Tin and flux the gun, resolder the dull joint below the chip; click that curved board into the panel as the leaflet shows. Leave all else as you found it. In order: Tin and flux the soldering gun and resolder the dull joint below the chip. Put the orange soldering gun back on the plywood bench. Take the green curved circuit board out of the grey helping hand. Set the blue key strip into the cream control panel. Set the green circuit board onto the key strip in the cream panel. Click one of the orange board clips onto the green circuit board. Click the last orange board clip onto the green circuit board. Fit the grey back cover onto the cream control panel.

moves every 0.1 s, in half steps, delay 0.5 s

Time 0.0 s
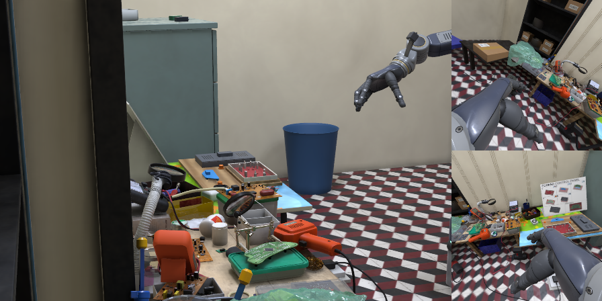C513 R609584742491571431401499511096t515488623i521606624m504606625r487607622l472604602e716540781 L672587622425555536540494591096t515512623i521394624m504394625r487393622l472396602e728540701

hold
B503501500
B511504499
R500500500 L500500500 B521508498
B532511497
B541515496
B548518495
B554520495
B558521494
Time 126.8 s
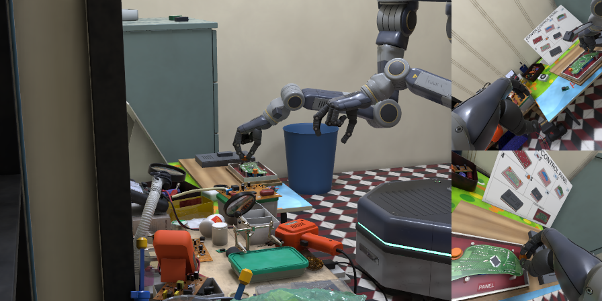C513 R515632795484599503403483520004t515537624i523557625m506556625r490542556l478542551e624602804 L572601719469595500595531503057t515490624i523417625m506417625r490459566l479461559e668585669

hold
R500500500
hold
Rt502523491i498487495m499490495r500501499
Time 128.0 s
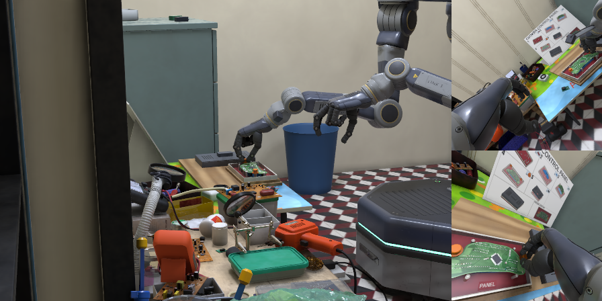C513 R515635795482598503404482519003t515538623i524556625m505556624r490543556l478542551e625603805 L572600719469595500595531503057t515490624i523417625m506417625r490459566l479461559e668585669

R501496502
R501492502
hold
hold
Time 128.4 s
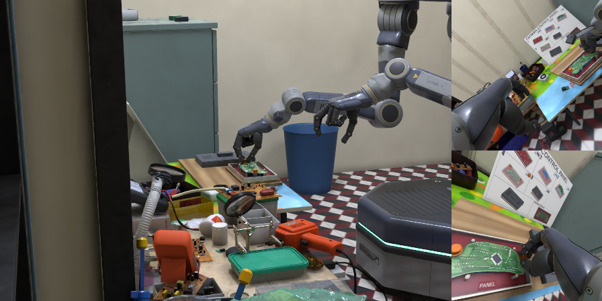C513 R515635796483598503404482520003t515538623i523557625m506556624r490543556l478542551e625603805 L572601719469595500595531503057t515490624i523417625m506417625r490459566l479461559e668585669

hold
R500496500
R502494499
R502494499
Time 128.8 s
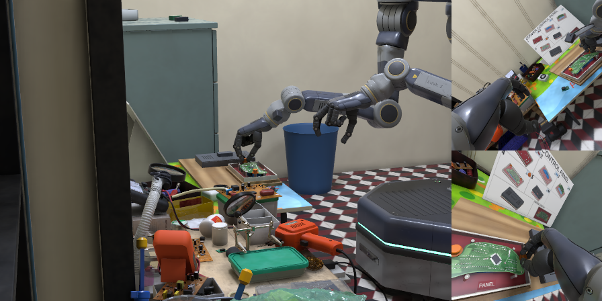C513 R515634796484599503403483519003t515538623i523557625m506556625r490543556l478542551e625603804 L572601719469595500595531503057t515490624i523417625m506417625r490459566l479461559e668585669

hold
hold
R501494502
R501490502
R500492500
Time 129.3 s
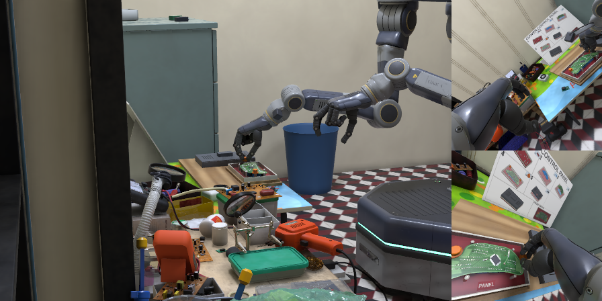C513 R515633796484599503403483519003t515538623i523557625m506556625r490543556l478542551e625602804 L572601719469595500595531503057t515490624i523417625m506417625r490459566l479461559e668585669

hold
hold
R498506501498500496500
R498512501499500492500
R498512501
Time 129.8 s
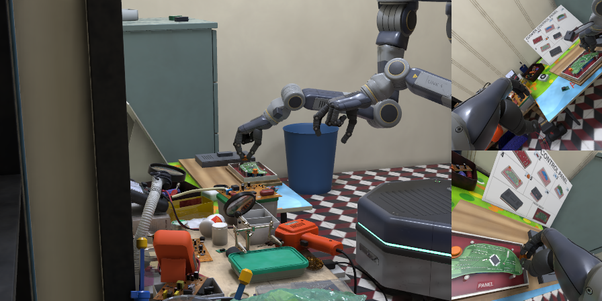C513 R515632796484599503403483520003t515538623i523557625m506556625r490543556l478542551e624602804 L572601719469595500595531503057t515490624i523417625m506417625r490459566l479461559e668585669

R500508500
R501504502
hold
hold
